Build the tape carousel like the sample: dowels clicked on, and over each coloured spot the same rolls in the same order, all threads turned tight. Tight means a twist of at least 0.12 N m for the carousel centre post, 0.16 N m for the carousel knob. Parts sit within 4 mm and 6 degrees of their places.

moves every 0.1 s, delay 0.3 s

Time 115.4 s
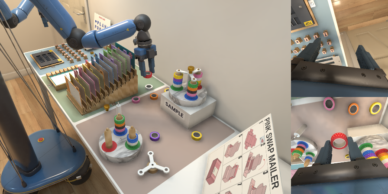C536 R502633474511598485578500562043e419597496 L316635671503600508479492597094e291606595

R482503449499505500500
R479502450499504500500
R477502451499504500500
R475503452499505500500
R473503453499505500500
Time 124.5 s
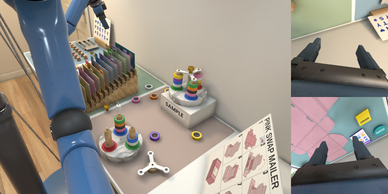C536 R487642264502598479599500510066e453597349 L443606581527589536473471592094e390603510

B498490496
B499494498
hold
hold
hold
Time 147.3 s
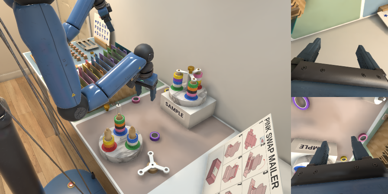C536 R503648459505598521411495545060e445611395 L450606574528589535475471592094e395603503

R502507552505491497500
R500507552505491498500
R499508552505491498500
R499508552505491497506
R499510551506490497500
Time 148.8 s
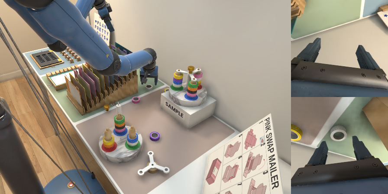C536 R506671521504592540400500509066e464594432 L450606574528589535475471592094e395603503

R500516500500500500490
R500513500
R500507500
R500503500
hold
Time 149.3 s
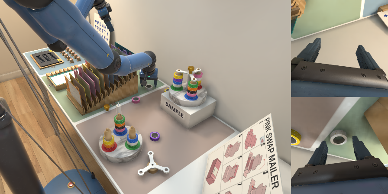C536 R506676521504592540400500509065e465592434 L450606574528589535475471592094e395603503

hold
R500500499500500500483
hold
R500501500
hold
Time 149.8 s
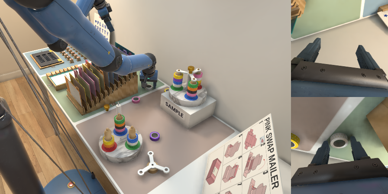C536 R506677521504591540400500509049e466591435 L450606574528589535475471592094e395603503

R500501500500500500495
hold
hold
R500486500
R500470500
R499458500
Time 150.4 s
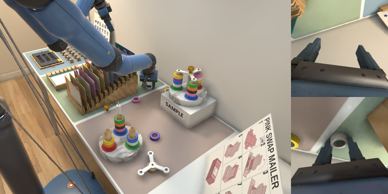C536 R506677521504591540400500509043e466591435 L450606574528589535475471592094e395603503

R499451498
R500451489500501500500
R500457479500503500500
R501471470500510500500
R502485463500516500500
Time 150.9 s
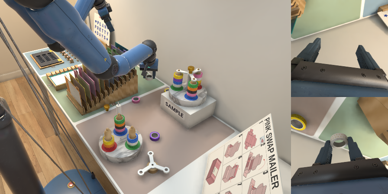C536 R506655519504591540401500510043e462597427 L450606574528589535475471592094e395603503

R502493455500518501500
R501496448500518501500
R501498445500518500500
R501498445499519500500
R500497446499519500500
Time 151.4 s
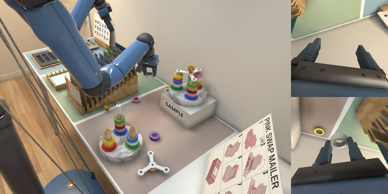C536 R507645497514591538407499536043e453607410 L450606574528589535475471592094e395603503

R498497447499519500500
R495498447500519500500
R491498448500518500500
R487497450499518500500
R484497451499519500500
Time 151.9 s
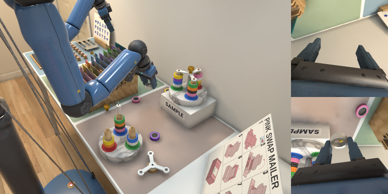C536 R505644468527591531425500566043e440611391 L450606574528589535475471592094e395603503

R481497452500519500500
R477497454500518500500
R473497455499518500500
R471497456499518500500
R469497457500518500500
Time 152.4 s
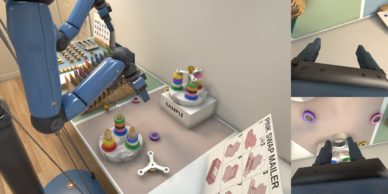C536 R496642441536591520453499588043e423610372 L450606574528589535475471592094e395603503

R467497458500519500500
R466497458500519500500
R467497459500518500500
R474498467500518500500
R480501475499517501500
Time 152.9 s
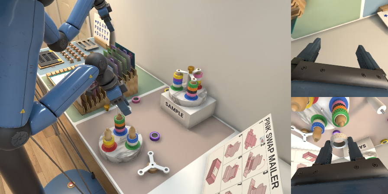C536 R478640417541591506486500599043e411600347 L450606574528589535475471592094e395603503

R483506479499511501500
R485510481
R490508489
hold
R499500500
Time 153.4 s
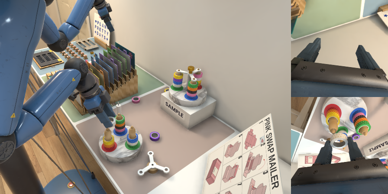C536 R466642402540591496510501600043e416589329 L450606574528589535475471592094e395603503

hold
hold
hold
R500506500
R500513500
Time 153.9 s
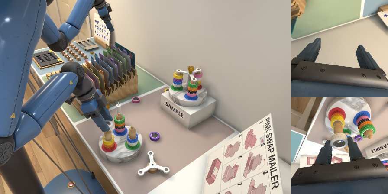C536 R465643401540591496510500600043e418589328 L450606574528589535475471592094e395603503

R500517500
R500519500
R500521500
R500521500
R499516500
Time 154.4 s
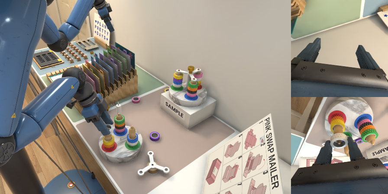C536 R465650401540591496510500600043e418589328 L450606574528589535475471592094e395603503

R499509500500500500511
hold
R500501500
hold
hold
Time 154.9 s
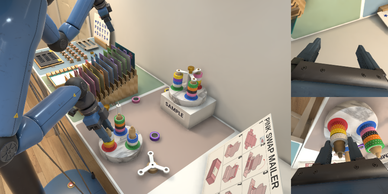C536 R465657402540591496510501600043e419590329 L450606574528589535475471592094e395603503

hold
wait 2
R500483500
R501465503
R503458512
R506459521500499500500
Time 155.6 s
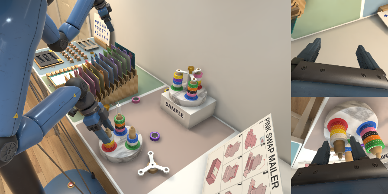C536 R465656401540591496510501600054e418589328 L450606574528589535475471592094e395603503

R508470529499495503500
R509484535498490505504
R510497539498487506500
R511504543498486508505
R512508546498487508500
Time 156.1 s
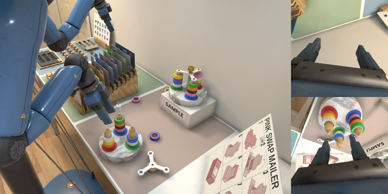C536 R468637412538593497504501600054e420599342 L450606574528589535475471592094e395603503

R513510548498487507500
R513512549498487506500
R512511549498487506503
R512511550498487507500
R512511549498488507500
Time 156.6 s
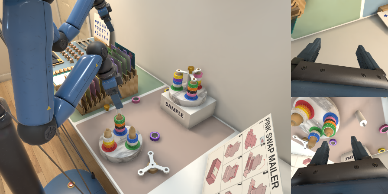C536 R475641437525597502478504597059e429610370 L450606574528589535475471592094e395603503

R512511548499488507500
R512511547499487507503
R511512543498486507500
R509513539498486507500
R508517534499488506500
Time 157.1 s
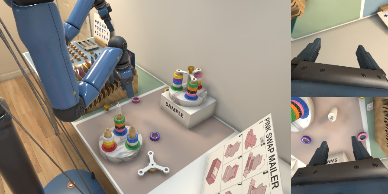C536 R482647464511599502454503589065e442611397 L450606574528589535475471592094e395603503

R507522530499492505500
R506530525500496502500
R505535519
R503536511
R502532505
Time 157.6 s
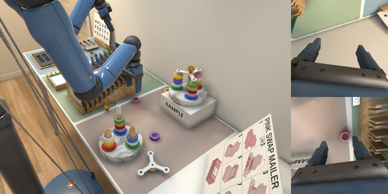C536 R487657484500600499437500577065e451606415 L450606574528589535475471592094e395603503

R500519501
R500506500
hold
hold
R499508499500500500494
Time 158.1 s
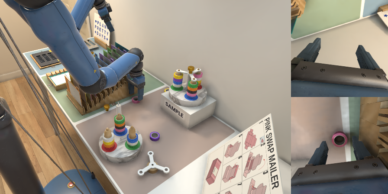C536 R488673489500600500436500577065e452604418 L450606574528589535475471592094e395603503

R499515499500500500491
R500513500
R500507500
R500503500
hold
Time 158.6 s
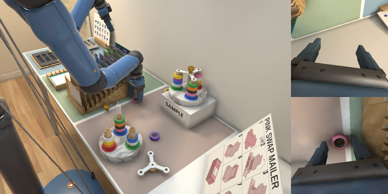C536 R488677488500600500436500577056e452604418 L450606574528589535475471592094e395603503

hold
R500500499500500500483
hold
hold
R500500500
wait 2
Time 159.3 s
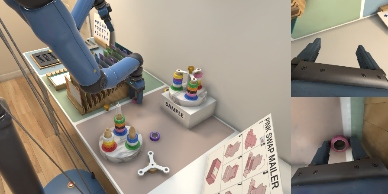C536 R488678488500600500436500577056e452604418 L450606574528589535475471592094e395603503

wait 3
R500500500500500500495
hold
hold
R499482499
R499464496
R497455489
R495453481
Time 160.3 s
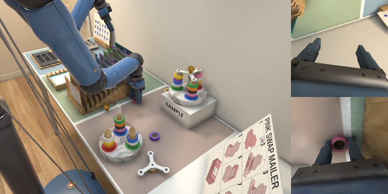C536 R488677488500600500436500577043e452604418 L450606574528589535475471592094e395603503

R492458470
R489466460
R487476453
R486483450
R486488448
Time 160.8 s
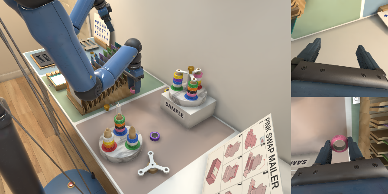C536 R485654478500600501436500577043e447609406 L450606574528589535475471592094e395603503

R486490448500500500500
R486490448501500499500
R485490448501500499500
R485490448501500499500
R486490448
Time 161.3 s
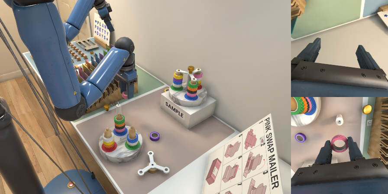C536 R478646451501600501436499577043e434612383 L450606574528589535475471592094e395603503

R486490448499500500500
R486491448498500500500
R486494449497500501500
R487499452497500502500
R490509462
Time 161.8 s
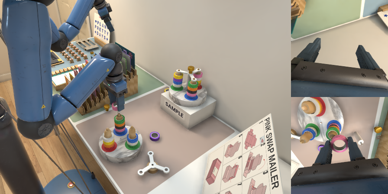C536 R470640422502600503436499577043e414607364 L450606574528589535475471592094e395603503

R493516474
R496512486
hold
hold
hold
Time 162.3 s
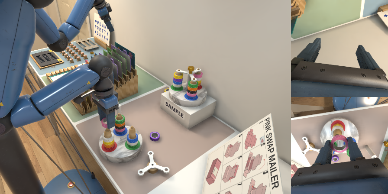C536 R464643402500600500436500577043e395599363 L450606574528589535475471592094e395603503

hold
hold
R500508500
R500516500
R500521500
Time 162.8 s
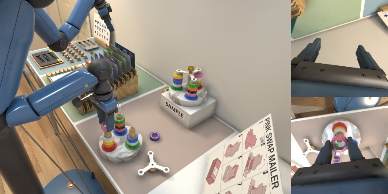C536 R464644401500600500436500577043e395599363 L450606574528589535475471592094e395603503

R500521500
R500515500
R500508500500500500511
R500504500
hold
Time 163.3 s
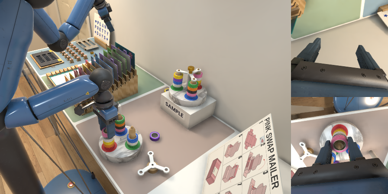C536 R464653401500600500436500577043e395598362 L450606574528589535475471592094e395603503

hold
hold
hold
R506485503
R514472506500501500500
R520475509500505499500
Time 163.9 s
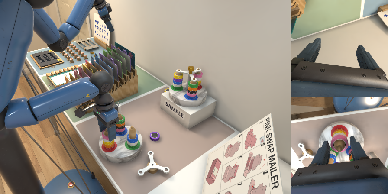C536 R464654401500600500436500577054e395598362 L450606574528589535475471592094e395603503

R522485510500510498503
R519492508500515498500
R514496506500517497504
R513497505500518497500
R514497505500518497500
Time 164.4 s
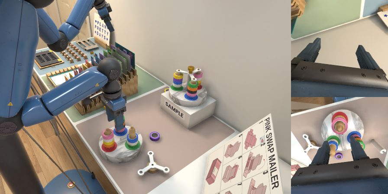C536 R474644406502600500448501585054e404604368 L450606574528589535475471592094e395603503

R516498506500518496500
R517499508500517496500
R519499509501517497500
R521499509501518497503
R522499509500518497500
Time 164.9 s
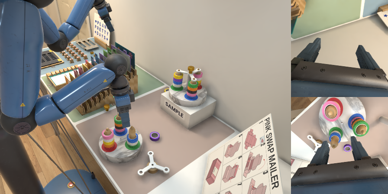C536 R482643409508600498480504598058e411607371 L450606574528589535475471592094e395603503

R522499509500518497505
R520500508500518497500
R518501507500517497503
R517503507500517497500
R516504506500518496500
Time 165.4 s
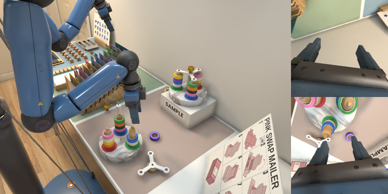C536 R494643414513599495515503599063e422610377 L450606574528589535475471592094e395603503

R514504505500518496500
R513505505501517497503
R514508506501516497500
R515513506500513498500
R516523507500507499500
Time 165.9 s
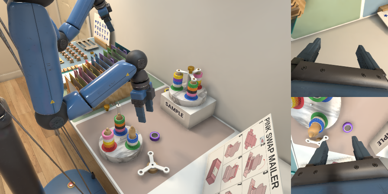C536 R502645417516598490547501588066e429611381 L450606574528589535475471592094e395603503

R516534507
R512540505500500499500
R506541503
R501535501
R500526500
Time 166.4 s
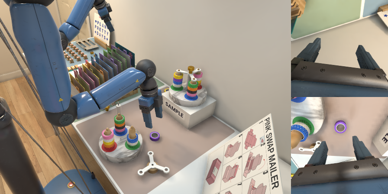C536 R511660421517598488558500581066e434612385 L450606574528589535475471592094e395603503

R499514500
hold
R500500500
hold
hold
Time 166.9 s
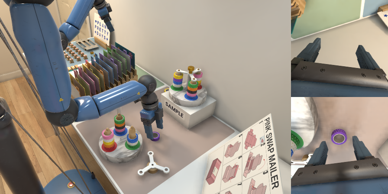C536 R511672421517598488558500582066e434612384 L450606574528589535475471592094e395603503

hold
R500508500500500500493
R500515500500500500490
R500513500
R500507500
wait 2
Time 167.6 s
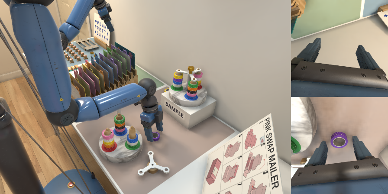C536 R511677421517598488558500582056e434612385 L450606574528589535475471592094e395603503

R499500500500500500482
hold
R500501500
hold
hold
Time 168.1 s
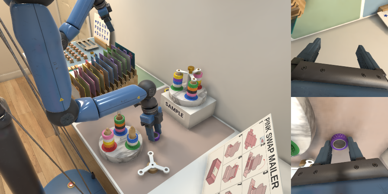C536 R511678421517598488558500582043e434612385 L450606574528589535475471592094e395603503

hold
R500487500
R500472499
R498460498
R496454497
R491452493500499500500
R485455488500497501500
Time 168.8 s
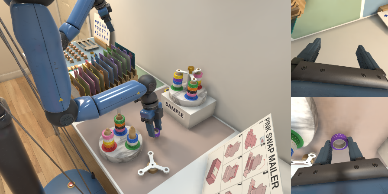C536 R511667421517598488558500582043e434612384 L450606574528589535475471592094e395603503

R477462482499493501500
R470471478499488500500
R467480475500485500500
R466488475500485500500
R472497479500491500500
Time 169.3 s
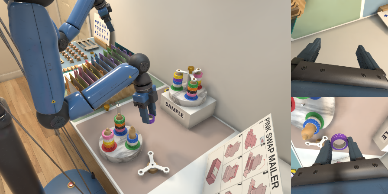C536 R501644414519598490548500588043e425611379 L450606574528589535475471592094e395603503

R480504485499497500500
R490505492
R498502498
R500500500500500501500
hold
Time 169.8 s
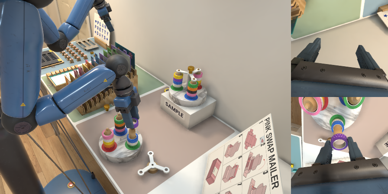C536 R488643404520598493535500594043e409606370 L449606574528589535475471592094e395603503

hold
R499507499
R499514499
R500517500
R500518500
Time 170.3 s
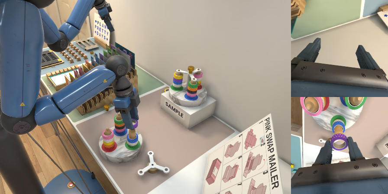C536 R488644404519598493535500594043e409606370 L450606574528589535475471592094e395603503

R500521500
R500522500
R500516500
R500508500500500499511
R500503500
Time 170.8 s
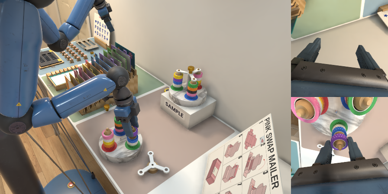C536 R488655404519598492535500594043e407606369 L450606574528589535475471592094e395603503

R499501500
hold
R500500500
hold
hold
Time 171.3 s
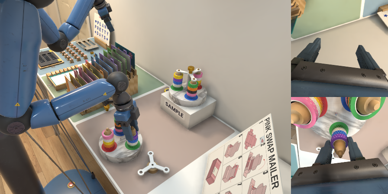C536 R488658404520598492535500594054e407605369 L450606574528589535475471592094e395603503

hold
R500485500
R500470501
R500462508
R500462516500499500500
R502474527501494498500
R503490536501489496503
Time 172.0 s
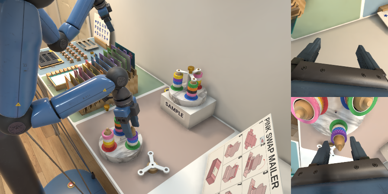C536 R488649404520598493535500594054e409606369 L450606574528589535475471592094e395603503

R503501545501487495500
R503506550501487495504
R502508552501487495500
R503508552501487495500
R506508553502487495500
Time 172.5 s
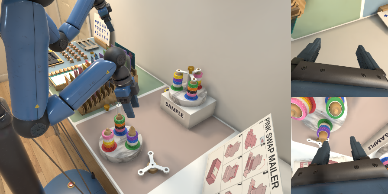C536 R489641423527596497519497598058e422609370 L450606574528589535475471592094e395603503

R509508552502487495500
R512508551502487494503
R516508550502486494500
R520508548501486495500
R524508547501486495500
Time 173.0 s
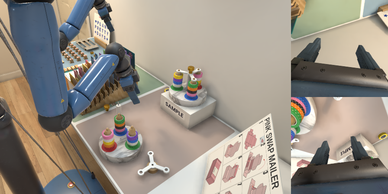C536 R492645452536593507494495600061e434612383 L450606574528589535475471592094e395603503

R528508545502486494500
R531508542502487494503
R534508540502487494500
R536508538502487494500
R538508537501487495500
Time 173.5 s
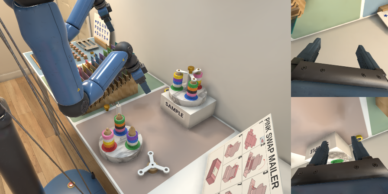C536 R505650479543589519468495595064e443610400 L450606574528589535475471592094e395603503

R538507536501487495500
R534509533502486494500
R530513528502486494503
R525522522501491496500
R519530516
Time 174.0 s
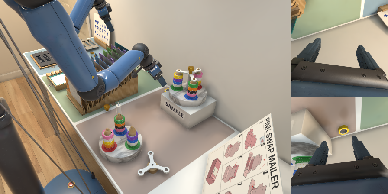C536 R524654500545584532445498584064e455604415 L450606574528589535475471592094e395603503

R511532508
R505529502
R502518499
hold
R500500498
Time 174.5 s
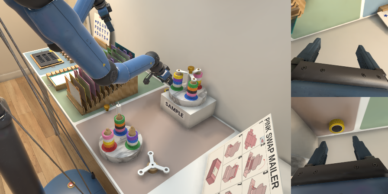C536 R534668510545581537436500577067e464598425 L450606574528589535475471592094e395603503

hold
hold
hold
R500509500500500500492
R500516500500500500489
